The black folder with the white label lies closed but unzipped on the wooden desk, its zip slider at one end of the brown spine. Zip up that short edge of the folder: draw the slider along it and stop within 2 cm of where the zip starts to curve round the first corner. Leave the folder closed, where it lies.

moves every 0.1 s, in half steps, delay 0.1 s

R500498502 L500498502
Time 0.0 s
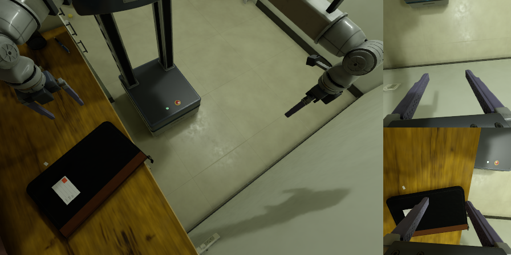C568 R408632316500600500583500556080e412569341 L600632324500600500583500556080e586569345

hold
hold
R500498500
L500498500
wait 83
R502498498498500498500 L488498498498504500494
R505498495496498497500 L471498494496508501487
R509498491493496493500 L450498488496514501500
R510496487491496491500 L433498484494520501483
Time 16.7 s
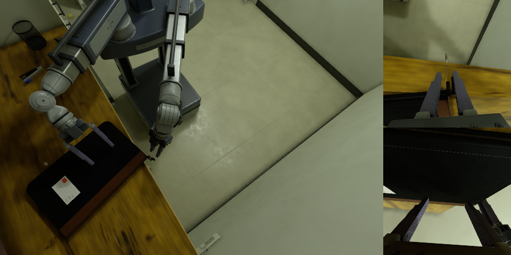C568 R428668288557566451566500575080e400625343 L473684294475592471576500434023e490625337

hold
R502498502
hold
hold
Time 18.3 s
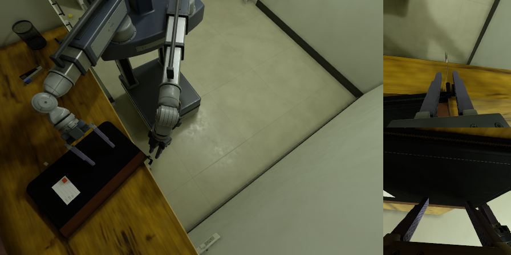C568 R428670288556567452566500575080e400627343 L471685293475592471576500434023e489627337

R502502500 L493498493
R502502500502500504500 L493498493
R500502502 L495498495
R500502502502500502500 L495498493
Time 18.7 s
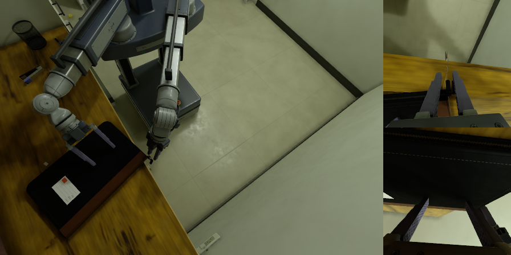C568 R428671288554569452566500575080e401627342 L470685291475592471576500434023e488627335

R500502502502500502500 L495498493500500500500
R502502500502500504500 L493498493
R502502502 L495498495
R502502502
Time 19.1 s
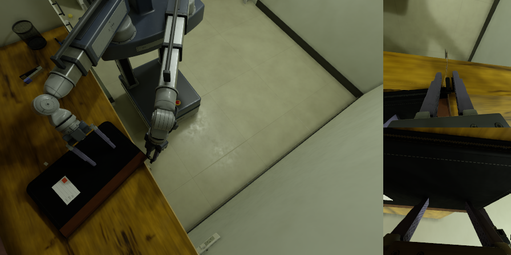C568 R428672288553571453566500575080e401627341 L468685290475592471576500434023e487627333

R502498498500500500500 L502500502
hold
R504498498
hold
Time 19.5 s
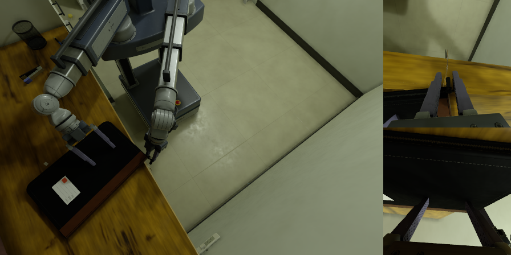C568 R427672288553570453566500575080e401627342 L468685290475592471576500434023e486627333

hold
hold
hold
hold
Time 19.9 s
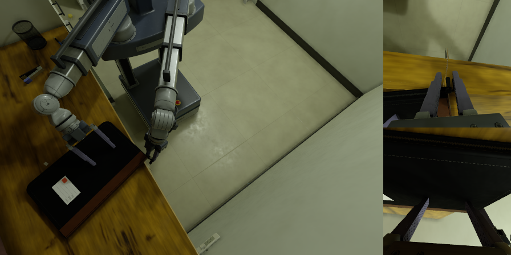C568 R428672288553570453566500575080e401627342 L468685290475592471576500434023e486627333

hold
hold
hold
R504500499502500502500 L500498498
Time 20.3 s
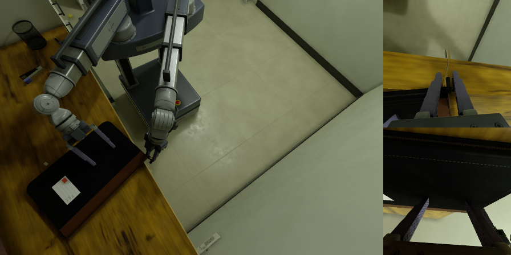C568 R428672288553570453566500575080e401627342 L468685290475592471576500434023e486627333

R502502500 L499498496
R504502498502500502500
L501500496
R504500498 L502500498500500500497
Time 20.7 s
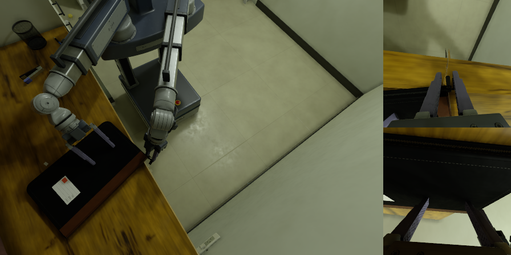C568 R427672289553571454566500575080e401627342 L468685290475592471576500434023e486627333

R504500498
hold
L502500500500500500497
hold
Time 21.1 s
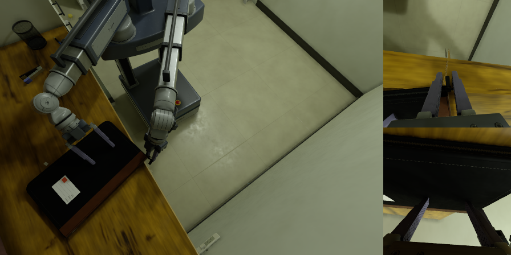C568 R427672289553571453566500575080e401627342 L468685290475592471576500434017e486627333

L502500500500500500497
hold
L500498500500500500497
hold
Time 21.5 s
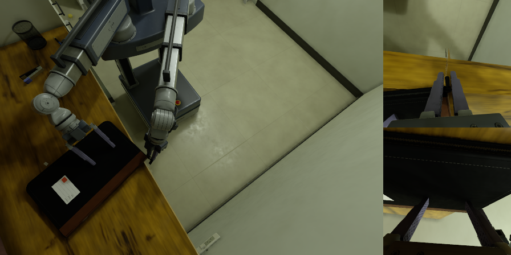C568 R427672289553571453566500575080e401627342 L468685290475592471576500434011e486627333

L500500500500500500497
hold
hold
hold
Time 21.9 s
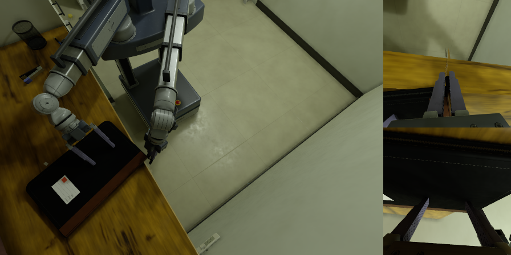C568 R427671289553571453566500575080e401627342 L468685290475592471576500435009e486627333

hold
hold
hold
hold
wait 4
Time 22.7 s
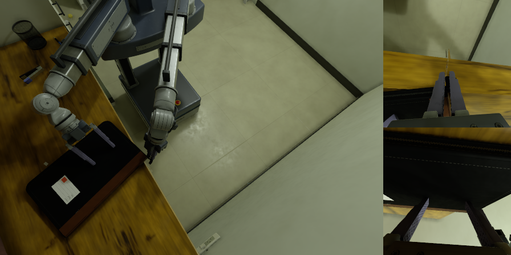C568 R427671289553571453566500575080e401627342 L468685290475592471576500434009e486627333

hold
hold
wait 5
L504498503500502502500
L509496507499502504500
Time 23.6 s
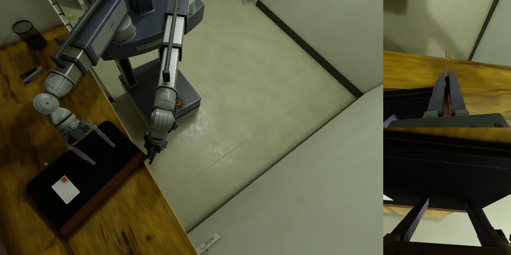C568 R427671289553571453566500575080e401627342 L468685290475592471576500434009e486627333

L514492512495502505500
L514488514491500507500
L512482515487500510500
L510478513486500514500
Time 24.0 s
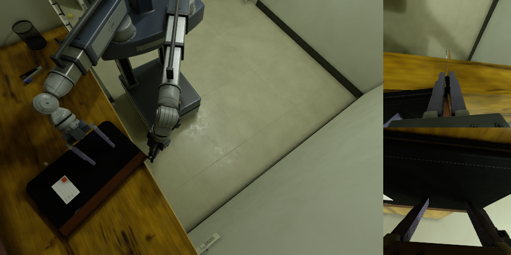C568 R427671289553571453566500575080e401627342 L470684292472590468575500434009e489627337

L509476507484500514500
L506474503484500514500
L500476502485500512500
L495480505487500512500
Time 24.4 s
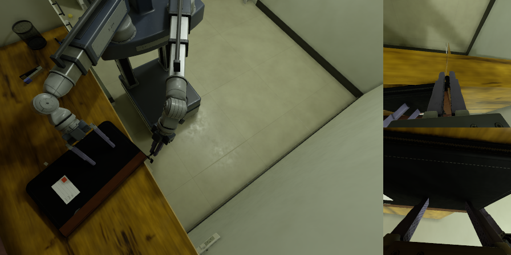C568 R427671289553571454566500575080e401627342 L472679293463584459575500434009e495627344

L489484507491500507500
L483488512495500505500
L474494519496500502500
L467498528
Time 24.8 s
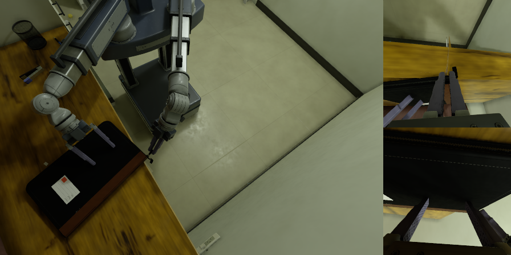C568 R427671289553571454566500575080e401627342 L470676294459578453575500434009e496627349

L458498536
L453500542
L446500547
L444500550
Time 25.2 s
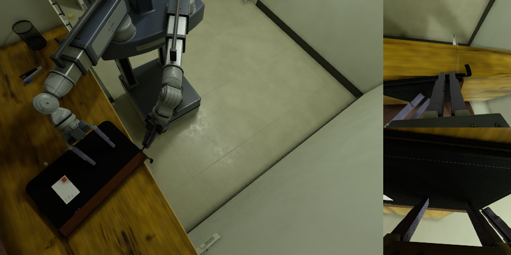C568 R427671289553571454566500575080e401627342 L462676301459578453575500434009e490627355

L442500550
L442500550
L442500550
L442500550
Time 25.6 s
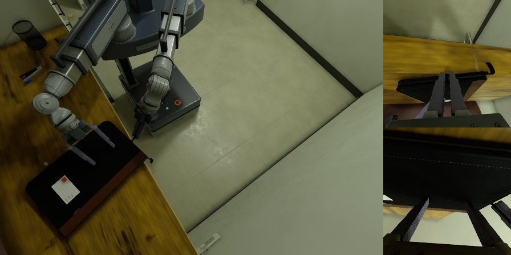C568 R427671289553571454566500575080e401627342 L451676311459578453575499434009e481627365

L444500548
L446500547
L451500541
L456500536
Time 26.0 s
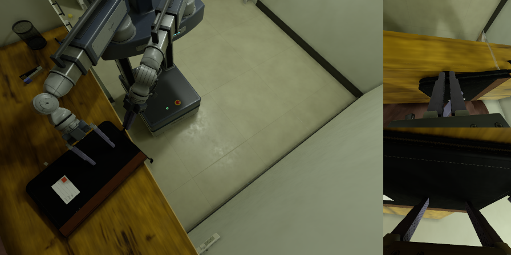C568 R427671289553571454566500575080e401627342 L441676320459578453575499434009e472627374

L465500529
L473500522
L482500514
L489500509
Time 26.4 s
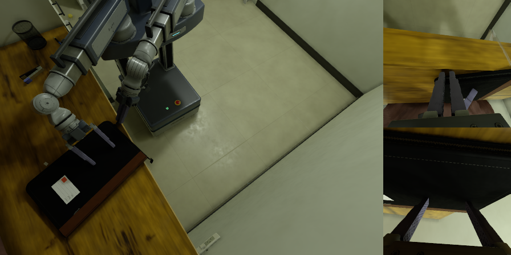C568 R427671289553571454566500575080e401627342 L433676327459578453575499434009e467627380

L494500503
hold
hold
L500500498500502502519
hold
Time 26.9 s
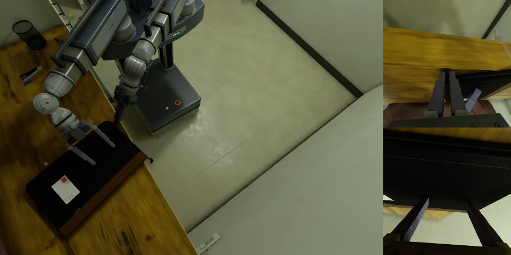C568 R427671289553571454566500575080e401627342 L432676328459578453575500434009e466627381

hold
L500500498500500500500
hold
L502500500
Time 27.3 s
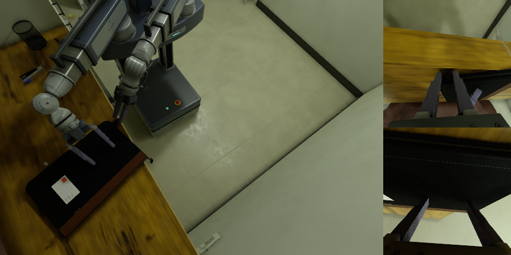C568 R427671289553571454566500575080e401627342 L432676328458578453575500433028e466627381

hold
hold
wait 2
L500500498
hold
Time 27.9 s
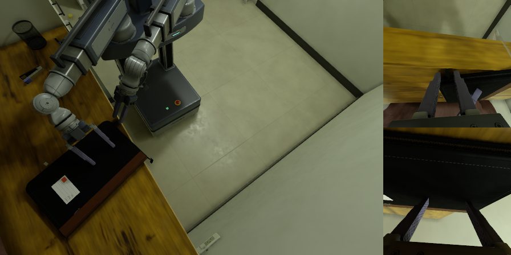C568 R427671289553571454566500575080e401627342 L432676328458578453575500434028e466627381

hold
L502500498
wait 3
R502500498 L502496500
R502490498e502488498 L502486500e500488500
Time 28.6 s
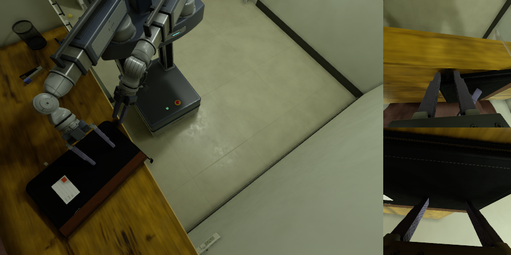C568 R427671289553571454566500575080e401627342 L432676328458578453575500434028e465627381

R502472500e502472500 L502470500e500472500
R502454500e500458502 L500452500e500458500
R500438502e497450504 L500440502e502450504
R500434502e495450507 L502434502e505450505
